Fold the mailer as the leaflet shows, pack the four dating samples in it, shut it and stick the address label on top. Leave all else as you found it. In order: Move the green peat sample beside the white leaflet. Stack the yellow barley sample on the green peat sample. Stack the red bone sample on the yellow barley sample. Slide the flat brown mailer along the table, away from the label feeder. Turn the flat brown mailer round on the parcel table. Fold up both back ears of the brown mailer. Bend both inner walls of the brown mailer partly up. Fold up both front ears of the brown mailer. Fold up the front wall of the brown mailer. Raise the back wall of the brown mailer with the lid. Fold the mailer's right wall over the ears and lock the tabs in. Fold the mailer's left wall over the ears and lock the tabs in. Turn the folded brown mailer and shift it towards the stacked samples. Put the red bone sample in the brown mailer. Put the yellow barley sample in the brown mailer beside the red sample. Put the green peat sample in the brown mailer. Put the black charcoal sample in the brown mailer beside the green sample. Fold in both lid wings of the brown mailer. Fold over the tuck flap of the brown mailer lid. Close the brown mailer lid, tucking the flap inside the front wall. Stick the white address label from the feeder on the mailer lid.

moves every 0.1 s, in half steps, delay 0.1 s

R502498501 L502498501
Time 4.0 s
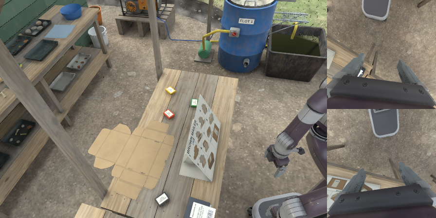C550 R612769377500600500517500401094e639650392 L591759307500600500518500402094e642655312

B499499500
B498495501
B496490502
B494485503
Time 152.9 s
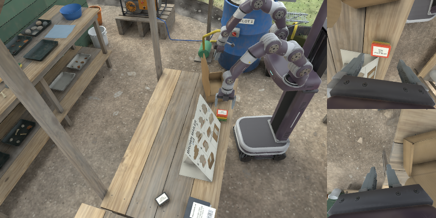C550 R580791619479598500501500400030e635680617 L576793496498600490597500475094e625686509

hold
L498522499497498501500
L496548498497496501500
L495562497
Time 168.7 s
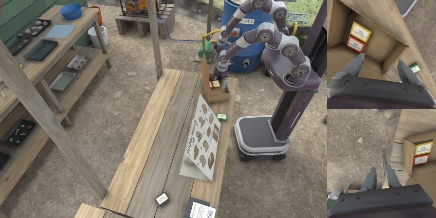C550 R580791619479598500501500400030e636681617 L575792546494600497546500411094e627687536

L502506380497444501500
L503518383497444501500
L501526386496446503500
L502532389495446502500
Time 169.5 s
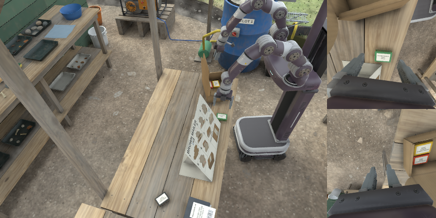C550 R580791619479598500501500400030e636681617 L574801501497600491596500471094e622691513

L503506474497490501500
hold
hold
hold
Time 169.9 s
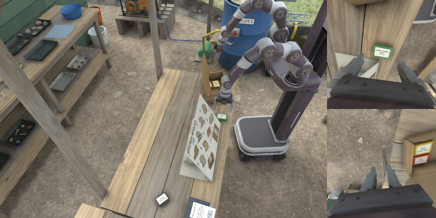C550 R580791619479598500501500400030e636681617 L574802497498599490598500478094e621693509

hold
hold
L499498502
hold
hold
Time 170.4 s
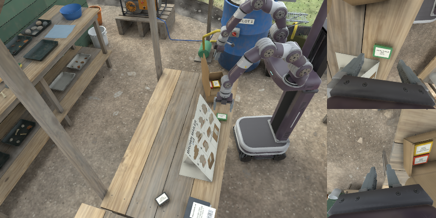C550 R580791619479598500501500400030e636681617 L574802497498599490598500478094e621693510

hold
L504524497
L504550493
L503566490
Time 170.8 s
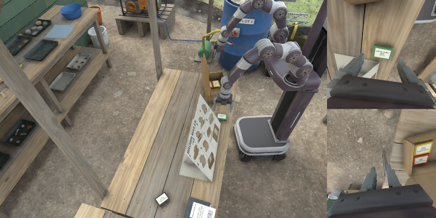C550 R580790619479598500501500400030e636681617 L574806496498599490598500478094e620694509

L503568490
L504558493
L503542495
L503520499
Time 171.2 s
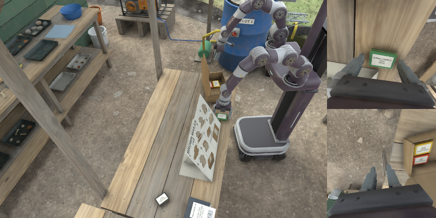C550 R580791619479598500501500400030e636681617 L574819495498599490598500478094e616704508

L502506501
L502498501
L503498499500502500471
hold
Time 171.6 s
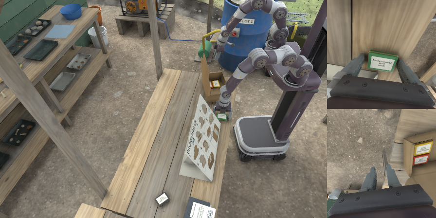C550 R580791619479598500501500400030e636681617 L574821494498599490597500478094e615707507

hold
hold
hold
L502498501499500502492
hold
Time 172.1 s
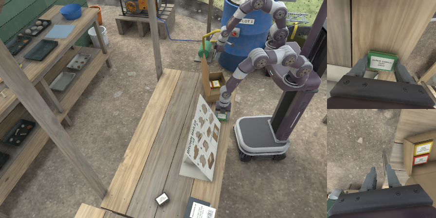C550 R580791619479598500501500400030e636681617 L574821494498599490597500477071e615707507

L502498501
hold
L502492501
L502460501
L501424503
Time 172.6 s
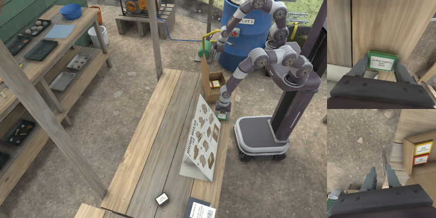C550 R580791619479598500501500400030e636681617 L574821494497599489597500477071e615706507

L502392508
L504380518501504498500
L499400543501526498500
L496430571500548500500
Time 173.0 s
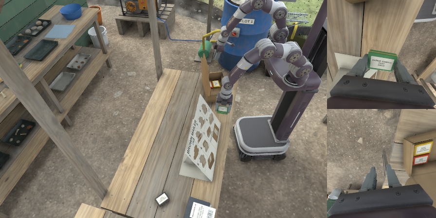C550 R580791619479598500501500400030e636681617 L574801496496599490597501476071e622692510

L494466590499560502500
L495490600499562502500
L495504605499562502500
L494506606501564503500
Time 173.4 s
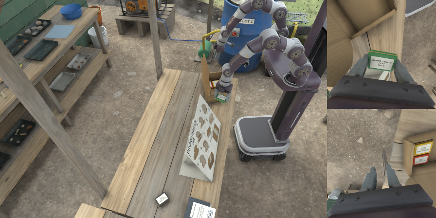C550 R580791619479598500501500400030e636681617 L573792514492599491580501440071e627685519

L495508605500564504500
L495508600498564504500
L496508591498562504500
L495506579500560504500
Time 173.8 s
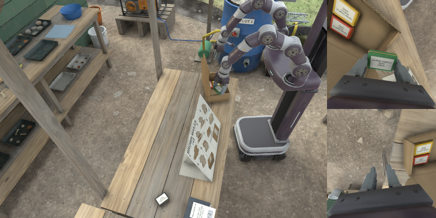C550 R580791619479598500501500400030e636681617 L572794536486599494544500410071e627686531

L498504563500548504500
L499502547499532502500
L500502525500516500500
hold
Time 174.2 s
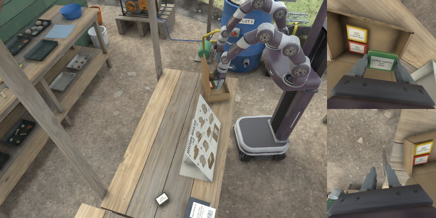C550 R580791619479598500501500400030e636681617 L571795550483598498510500401071e627688537

hold
hold
hold
hold
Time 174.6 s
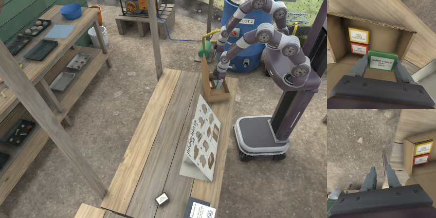C550 R580791619479598500501500400030e636681617 L571795551483598499508500400071e627688538

R533482490499500497500 L488516498
R566466479499500493500 L475538495
R591452472499500493500 L468558492
R604446468499500493500 L468570492
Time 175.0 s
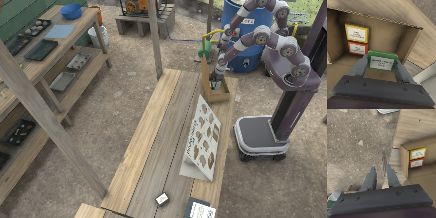C550 R589786617482598499501500400030e641677616 L567801551483599499508500400071e624692538

R607446467500500491500 L478572495
R601450469501500489500 L490566497
R587458475500500491500 L498554499
R567468482499500493500 L501538498
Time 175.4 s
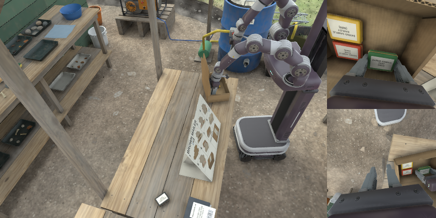C550 R610775610487599500501500400030e661667613 L563816550483599499508500400071e617705539

R540482490 L503520499
L503504499499500502513
R504498497
L501498498500500500500
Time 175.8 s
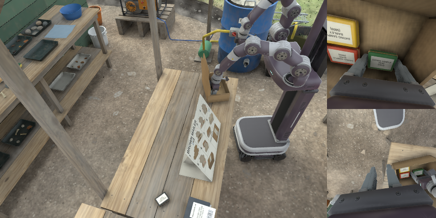C550 R617772609489599500501500400030e669664612 L563820550482598498508500400084e615709539

L503500499
L503492499
Re485490499 L504460500e501498498
L512426500
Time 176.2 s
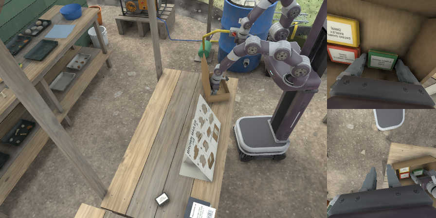C550 R617772608489599500501500400030e669664612 L563819550483598498508500400084e615709539

L531400494
L551394482
L552404451499500497500
L548424417498502495510
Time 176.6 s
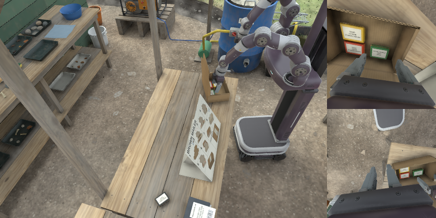C550 R617772609489599500501500400030e668662612 L570798547482598499507500400084e625693536

L540440399498502492500
L535446391498502492500
L533446390498504495500
L535446391498504495500
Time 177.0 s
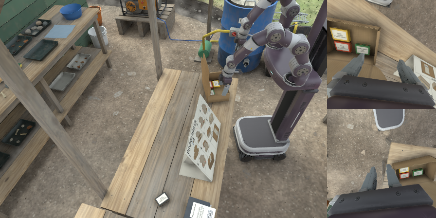C550 R617772608489599500501500400030e667662612 L578785526486599498505499400094e634680525

L534450396500504496500
L529452402500504496500
L524462419500504496500
L518470439
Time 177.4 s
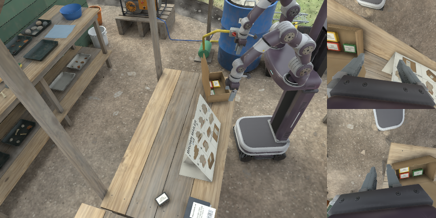C550 R617772608489599500501500400030e667662612 L584775504488599500502500400094e642673513

L512482466
L507492488500500500500
hold
hold
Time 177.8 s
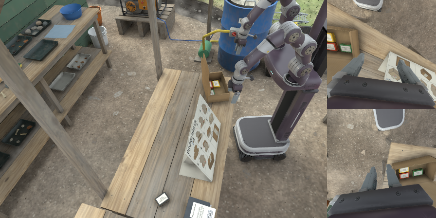C550 R617772608489599500501500400030e667662612 L585772498489599500501500400094e644672510

hold
B501503500
B503509499
B506515498
B508521497
